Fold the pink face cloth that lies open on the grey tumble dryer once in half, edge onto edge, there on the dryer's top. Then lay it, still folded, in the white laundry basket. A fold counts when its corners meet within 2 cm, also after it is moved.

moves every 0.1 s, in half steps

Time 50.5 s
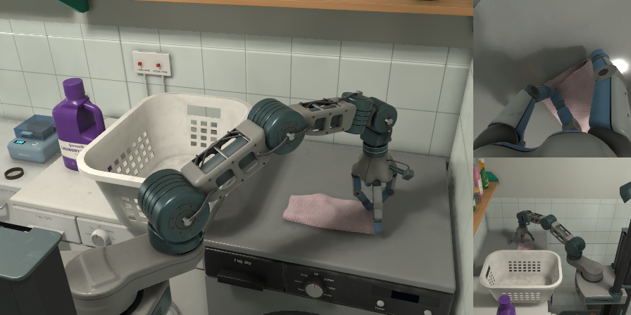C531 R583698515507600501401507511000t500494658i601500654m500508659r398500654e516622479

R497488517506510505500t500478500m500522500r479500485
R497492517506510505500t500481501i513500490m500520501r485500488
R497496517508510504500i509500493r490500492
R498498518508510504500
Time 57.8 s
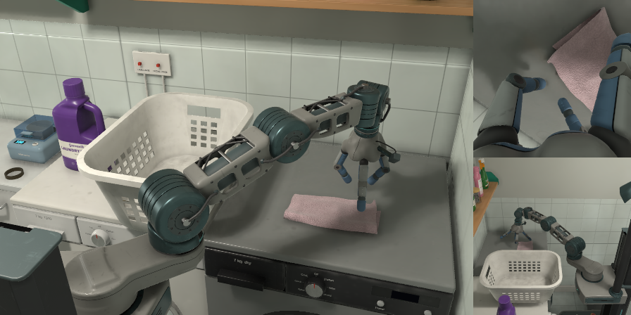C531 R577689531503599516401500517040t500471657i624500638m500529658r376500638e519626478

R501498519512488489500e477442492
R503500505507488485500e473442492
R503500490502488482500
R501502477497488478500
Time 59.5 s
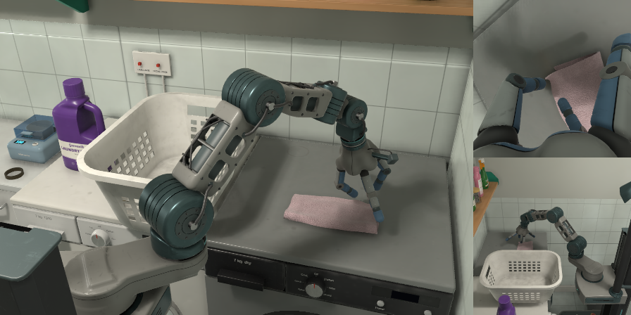C531 R578691520529595514405530494038t500471657i624500638m500529658r376500638e504602472

R526516509492504506500t500503499i499500501m500494498r501500500
R531520510489506508500t500503500i500500499m500496500r500500499
R530520508489506508500t500501499i500500499m500498499r500500499
R523520508492504506500t500508498i498500502m500490497r502500502
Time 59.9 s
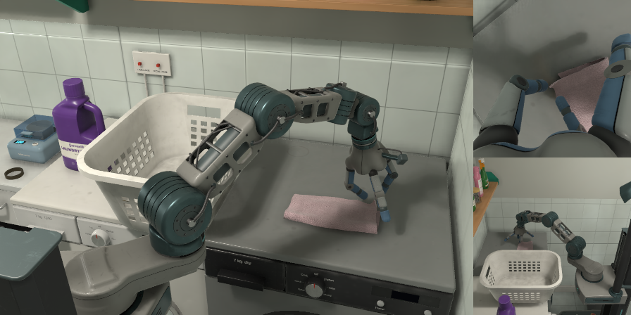C531 R584694522524597507403524496027t500476657i624500638m500523657r377500638e510613479

R516522506493502505500t500504500i501500500m500496500r499500500
R510522503495502503500t500503501m500498501
R505522504t500500501i499500500m500499500r499500500
R502520503500500503500t500507497i497500503m500489495r505500504
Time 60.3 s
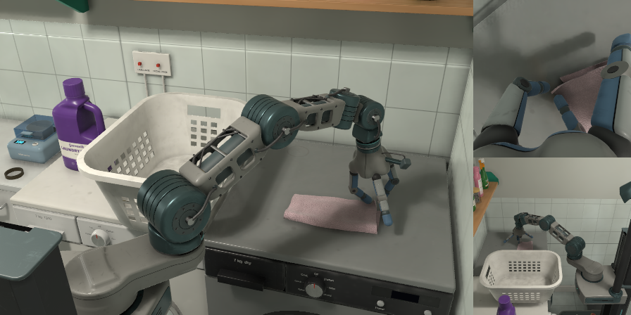C531 R586699523521598503402521496017t500481657i623500639m500517656r376500638e513621482

R501518502t500502499i499500500m500497499r501500500
Rt500505498i496500503m500493497r503500502
R500504500t500496502i502500498m500507503r497500497
Rt500497502m500506503r498500499
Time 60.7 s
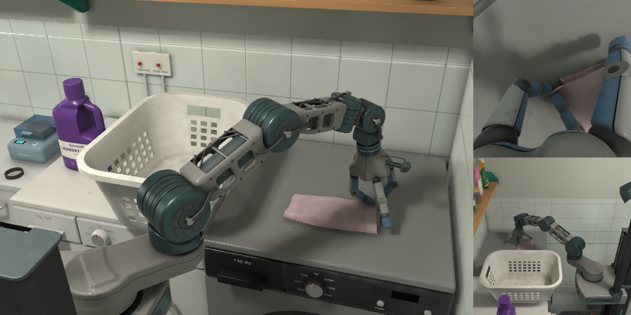C531 R586701523520598503402520496011t500484656i622500640m500514655r378500639e514623483

hold
Rr499500499
Rt500504500m500497501
R497502500
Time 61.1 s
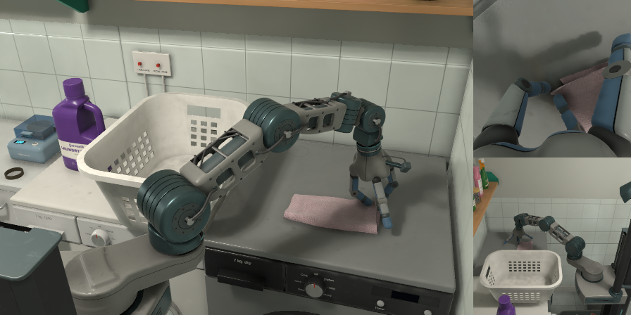C531 R586701523520598503402520496013t500484657i624500638m500516657r376500638e514623483

R494506499t500505500m500496501
Rt500505500m500496500
Rt500505500m500496500
R500502500498500501500t500505500m500496500
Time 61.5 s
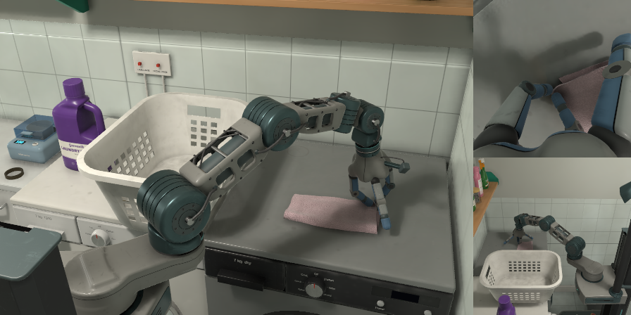C531 R585702523520598503402520496003t500489658i624500638m500511657r376500638e514622483

Rt500505500m500496500
Rt500506500m500495500
Rt500503499m500497499
Rt500509495i497500502m500488494r502500502
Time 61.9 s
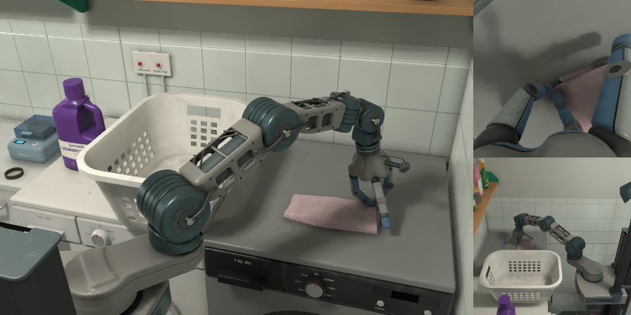C531 R585701523520598503402520496002t500490659i624500638m500511659r376500638e514623483

Rt500515491i493500506m500479488r505500505
Rt500518490m500475485r507500506
Ri493500505r507500506
R502502499i493500505r507500506
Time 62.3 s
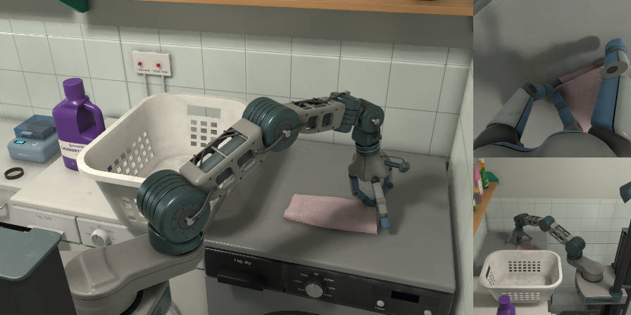C531 R585701523520598503402520496000t500491658i616500644m500510658r383500644e514623483

R500488497500502500500i493500505r507500505
R497474492501504502500i493500505r507500505
R495464489501506502500i493500505
R495462486500506503500i493500504r506500504
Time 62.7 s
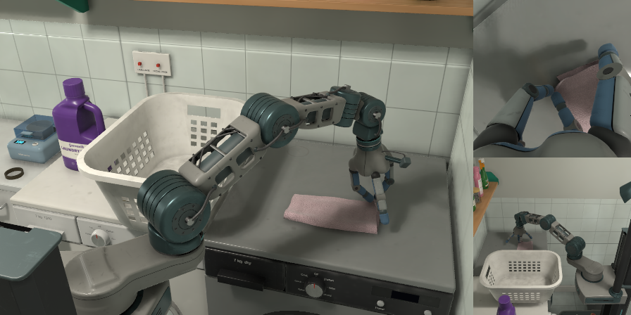C531 R585696521519598503402519499000t500492659i608500650m500510659r390500649e513620482

R497476478501506504500i493500504r506500503
R499492471501506504500i492500504
R504508475r504500502
R504522492501502502500i494500503r506500503
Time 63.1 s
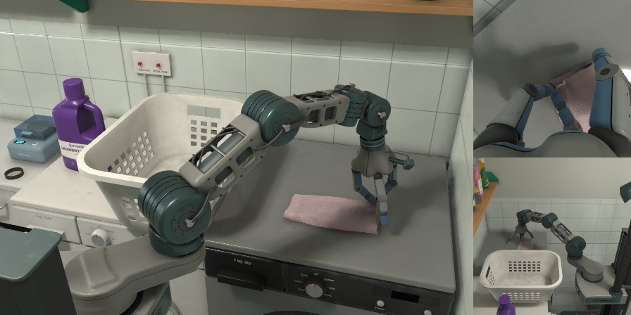C531 R585695517517599502401517502000t500492659i600500654m500510659r396500653e513617479

R506530501r507500503
R506528501
R503516500r504500502
hold
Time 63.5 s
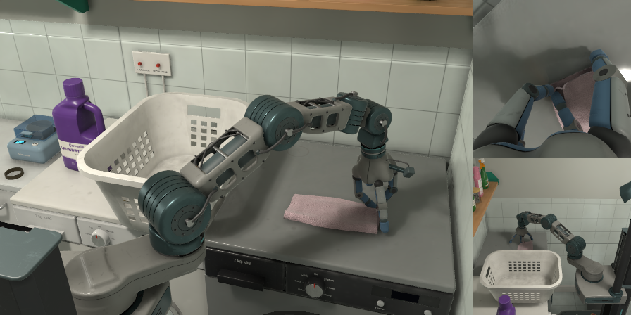C531 R586700517516599503401516503000t500492659i597500656m500510659r402500656e515620479

hold
R504500499t500516490r499500500
R507500500t500508494i507500497m500486490r493500496
R512500499t500492498i515500492m500504497r485500491
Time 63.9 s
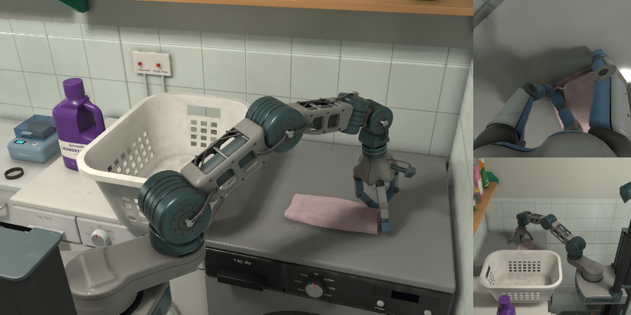C531 R587700517516599503401516503000t500491658i600500654m500510658r399500654e515621479

R516500499t500482499i520500488m500518499r480500487
R517502500t500479500m500521500
R517504500i512500491m500517501r489500492
R513502501t500494500i508500493m500508500r493500494
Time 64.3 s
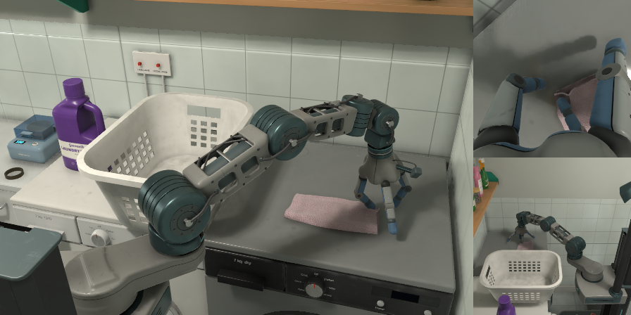C531 R590700517516599503401516503039t500470657i619500643m500528657r381500642e517626480

R512500499499500498500i506500494r494500496
R509496499501500494500r496500497
R504488499501500492500m500501501r497500498
R497476500500500493500m500501501
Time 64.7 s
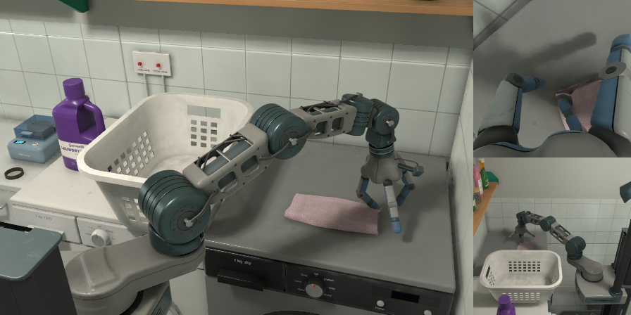C531 R592698516520598503402520503041t500470657i624500639m500530657r376500638e517625479

R490468502
R481466504m500499500
R476470500
R483482500
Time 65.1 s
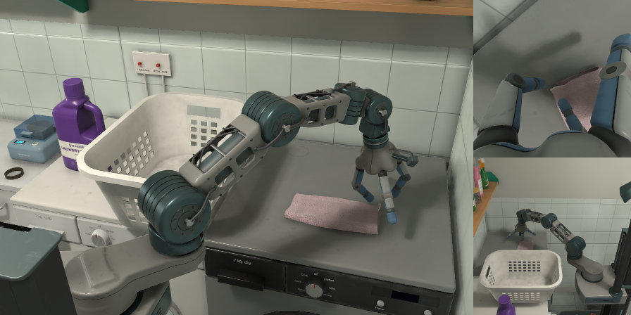C531 R588692517521598503402521503041t500470657i624500638m500530658r376500638e513617479

hold
hold
hold
R500510507500496500500t500505500m500494500
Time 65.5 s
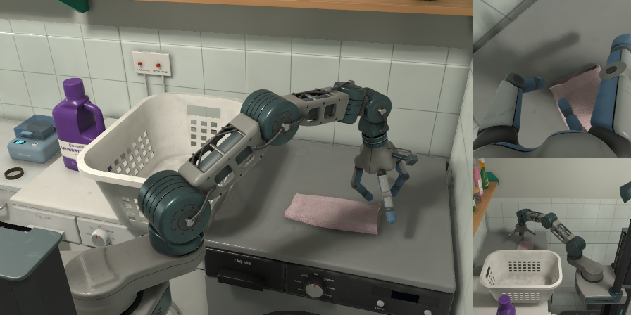C531 R588692517521598503402521503040t500470657i624500638m500530658r376500638e513617479

R499518513500492503500t500511500m500489500
R500522514498490504500t500501500m500497499
R501522512497492502500t500506498i499500501m500490496r502500502
R500520510t500501500i500500499m500498499r501500500
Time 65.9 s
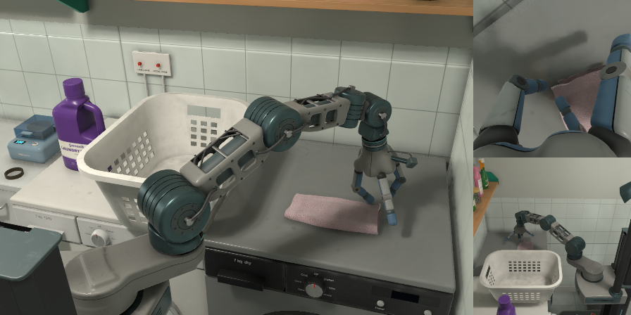C531 R587697520519598502402519496024t500477656i623500639m500521656r376500639e514622481

R499516506500498500500t500507498i499500501m500491497r502500501
R501514502t500510496i495500504m500486494r505500504
R502514499t500502501i501500499m500500502r499500499
R500514500t500500501i500500499m500500501r499500500
